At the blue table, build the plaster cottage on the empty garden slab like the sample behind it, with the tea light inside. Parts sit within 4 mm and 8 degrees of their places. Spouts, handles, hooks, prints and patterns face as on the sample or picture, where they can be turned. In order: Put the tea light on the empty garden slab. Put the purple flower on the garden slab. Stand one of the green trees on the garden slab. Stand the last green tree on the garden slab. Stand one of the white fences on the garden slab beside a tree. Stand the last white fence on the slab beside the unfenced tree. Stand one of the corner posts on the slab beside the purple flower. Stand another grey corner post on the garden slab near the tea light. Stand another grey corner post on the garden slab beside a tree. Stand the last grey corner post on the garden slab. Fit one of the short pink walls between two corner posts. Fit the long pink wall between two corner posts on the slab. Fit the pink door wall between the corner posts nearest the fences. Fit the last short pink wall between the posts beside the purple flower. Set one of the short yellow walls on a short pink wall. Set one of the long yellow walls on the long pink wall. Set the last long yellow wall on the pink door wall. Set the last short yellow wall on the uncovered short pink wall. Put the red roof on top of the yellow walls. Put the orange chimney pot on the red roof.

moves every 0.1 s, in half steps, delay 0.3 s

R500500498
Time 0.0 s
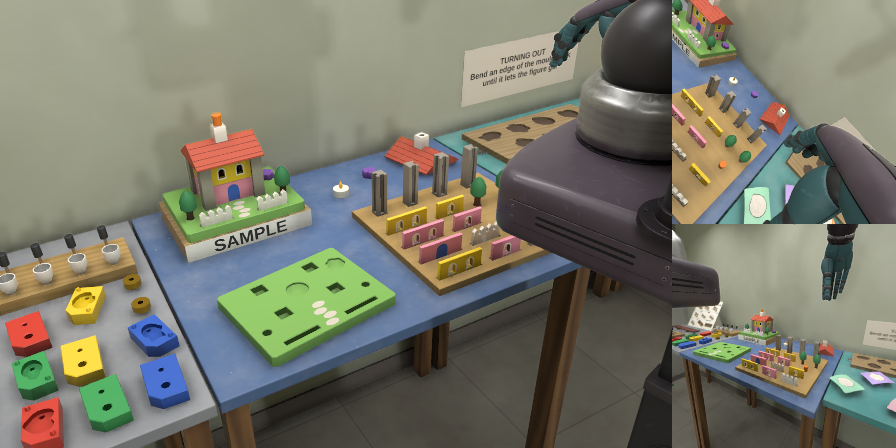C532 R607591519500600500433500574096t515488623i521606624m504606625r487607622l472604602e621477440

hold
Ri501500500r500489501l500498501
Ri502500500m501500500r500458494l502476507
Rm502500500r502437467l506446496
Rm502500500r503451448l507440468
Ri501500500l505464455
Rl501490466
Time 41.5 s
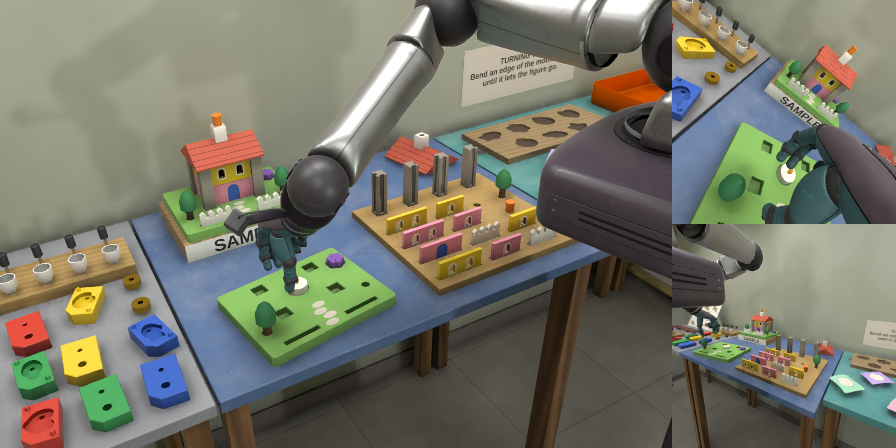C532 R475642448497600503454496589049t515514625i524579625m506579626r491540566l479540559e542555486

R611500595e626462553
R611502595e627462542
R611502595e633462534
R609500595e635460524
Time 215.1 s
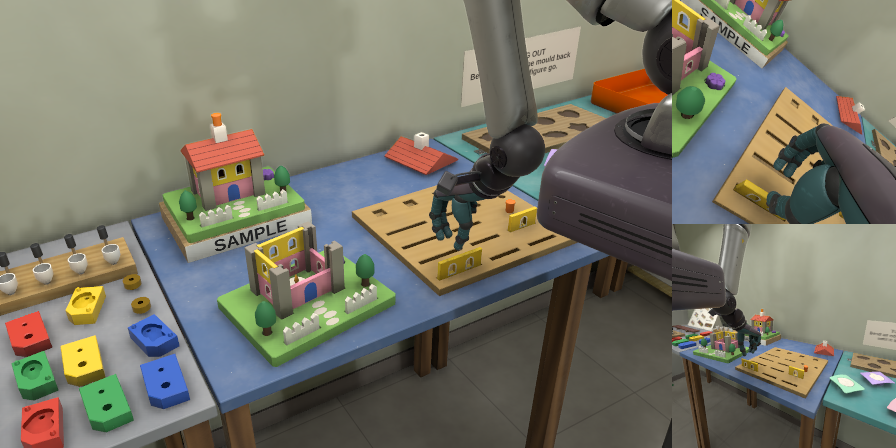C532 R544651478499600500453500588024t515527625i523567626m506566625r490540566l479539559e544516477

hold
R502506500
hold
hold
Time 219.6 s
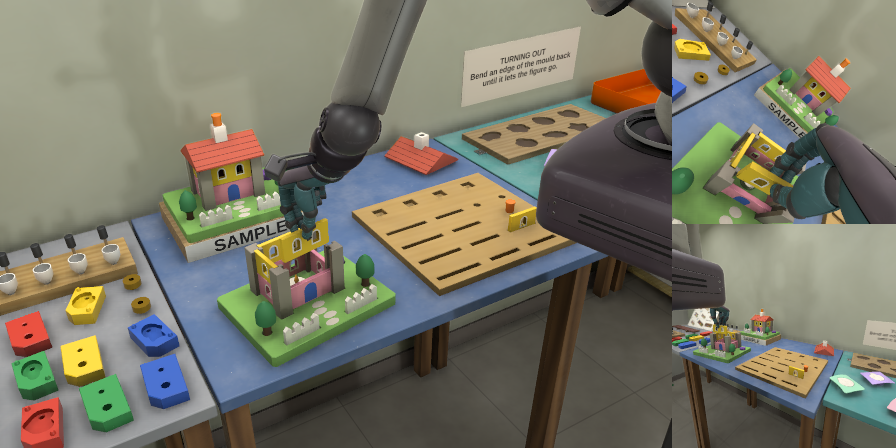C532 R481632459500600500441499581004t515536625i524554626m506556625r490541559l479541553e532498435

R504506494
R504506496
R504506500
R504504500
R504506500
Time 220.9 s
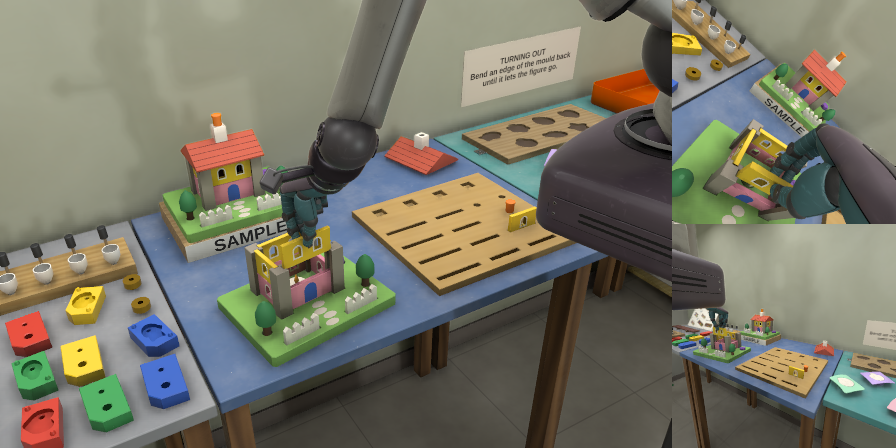C532 R482635458500600503446497584004t515536625i524554626m506556625r490541559l479541553e529501433

hold
R502504500
R502512500
R502526500
R502536500
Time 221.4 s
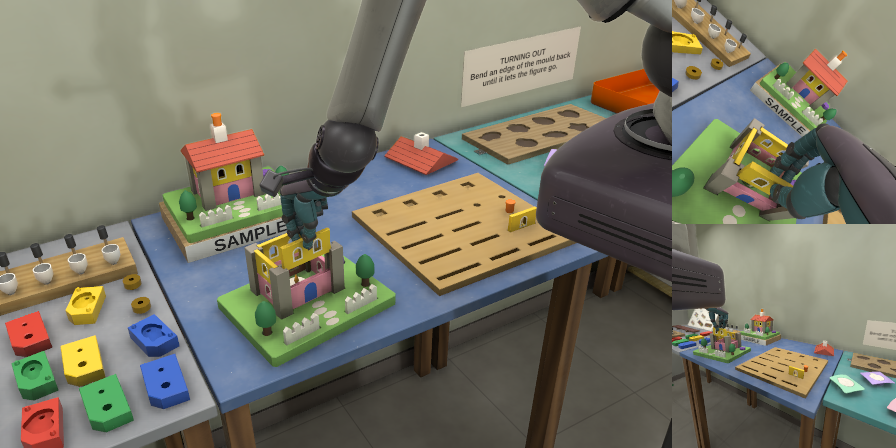C532 R481636458500600503446497584004t515536625i524554626m506556625r490541559l479541553e529502433

R504540500
R504536500502500502500
R504528500
R502518500
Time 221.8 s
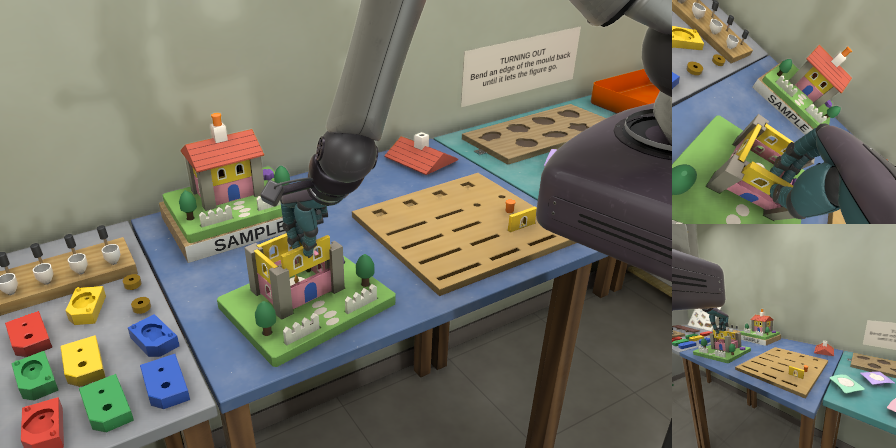C532 R481640458500600503446498584004t515536625i524554626m506556625r490541559l479541553e527505434

R502510500
hold
hold
hold
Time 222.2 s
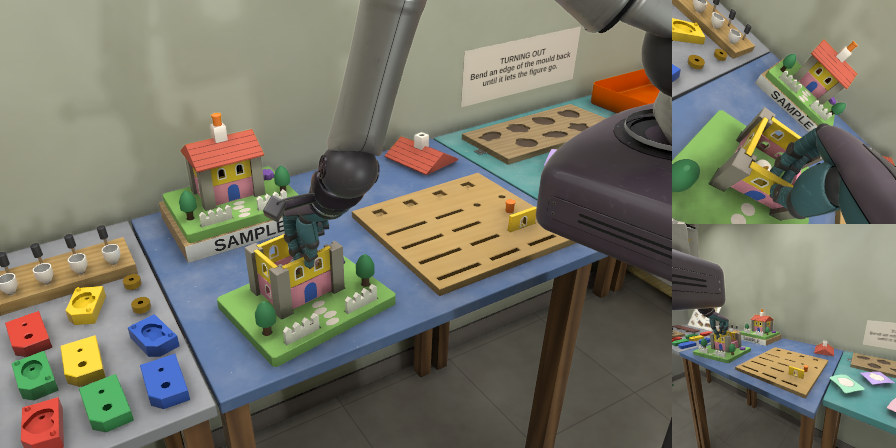C532 R481645458499600504446496584004t515536625i524554626m506556625r490541559l479541553e524509434

hold
hold
R504500500
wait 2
Rt500504499i499498499m500498499
Rt501500500i500500501m500499500
Rt500498500i500502500m500502500
Rt500496500i500504500m500505500
Rt500490499i500512499m500511499r500500502l500499501
R502500502t500492500m500508500
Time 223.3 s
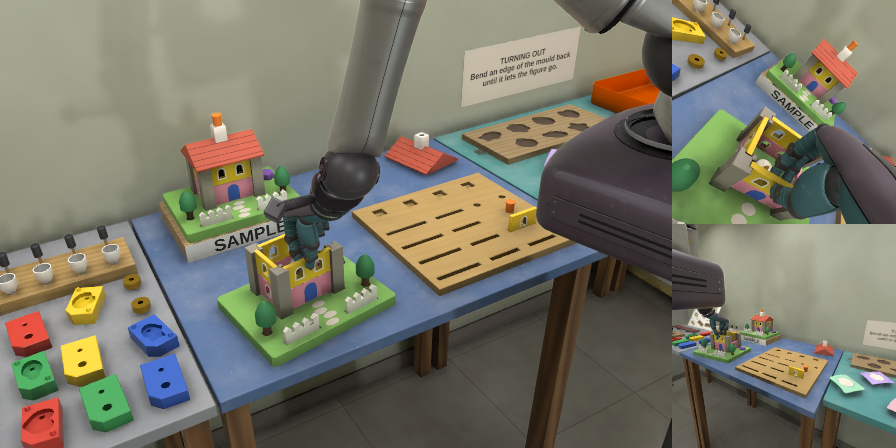C532 R482645459499600504446496584005t515535625i524555626m506556626r490541559l479541553e523510434

Rt500496500i500506500l500499502
Rr500500502
R502494500l500500502
R504486500r500500502
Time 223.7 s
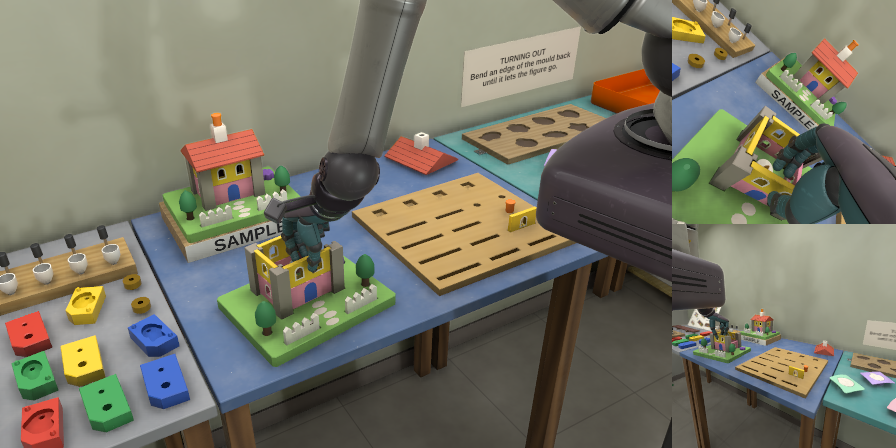C532 R482646459499600504446496584024t515527624i524566625m506566625r490541561l478540554e523510435

R508470502r500500502l500500502
R518454505r500500502
R539446519498502500500r500500502l500500502
R569454534
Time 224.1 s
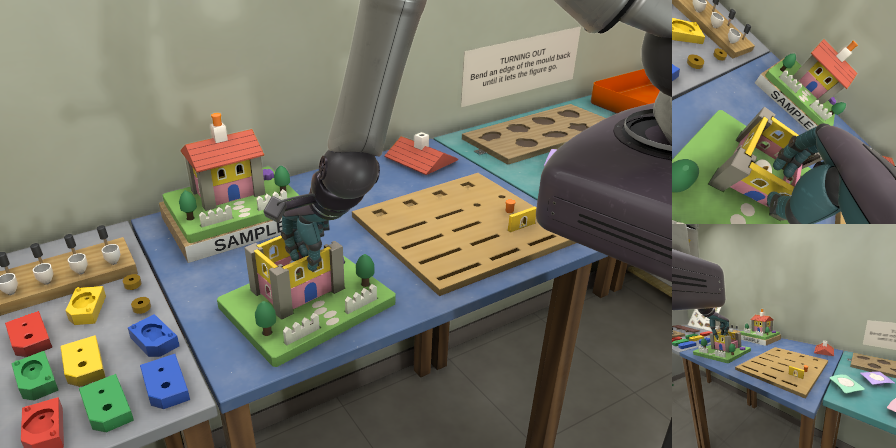C532 R482645459499600504446496584024t515527625i524566626m506566625r490541563l478540556e524510435

R597470551498504500500r500499501l501500501
R616488561
R624502565l501500501
R626510564498502500500
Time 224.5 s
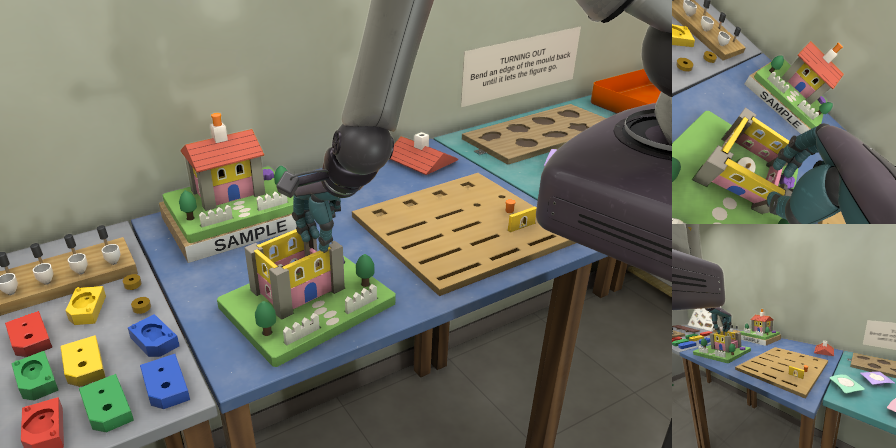C532 R488637462500600503446497584024t515527625i524566626m506566625r490541565l478540559e529502436

R628516564498504500500
R628518564
R628520564
R626520564500504500500
